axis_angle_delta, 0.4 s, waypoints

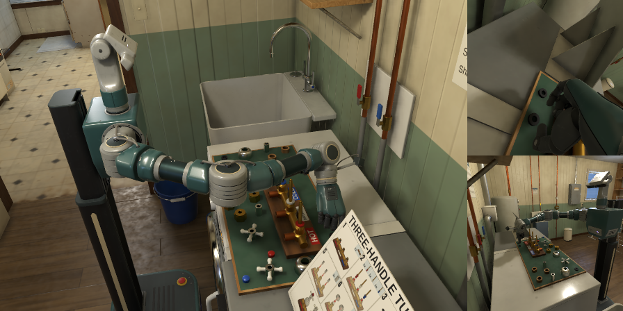R 653 -332 53, 0 0 -100, -6 -100 0, 20, tips 16 22 107, 17 72 107, 6 44 74, -10 40 66, -21 39 60. Base. Camera 296 -1163 903, 8 83 -55, 99 -13 -6

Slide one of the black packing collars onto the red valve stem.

position: -0.2 -0.1 -3.9; rotation: 0.11 0.99 -0.11 0.6; gripper: 2.1; thumb: 0.1 -0.1 0.0; index: 0.0 0.0 0.0; middle: 0.0 0.0 0.0; ring: 0.0 0.0 0.0; little: 0.0 0.0 0.0
